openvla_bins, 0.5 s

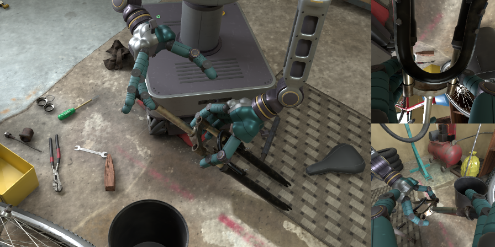R -18 -112 1242, 50 83 -23, -86 45 -25, 189, tips 0 -111 232, 37 164 206, 0 107 235, -37 173 197. L 67 70 1390, -70 48 52, 3 76 -65, 112, tips 0 76 232, 37 -60 234, 0 -64 234, -37 -74 234. Camera 1402, 7 -64 -76

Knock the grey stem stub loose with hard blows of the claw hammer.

128 130 133 133 115 133 255 128 128 128 128 128 128 128 128 128 128 128 128 128 128 128 128 128 128 122 128 128 128 128 128 128 128 128 128 128 128 128
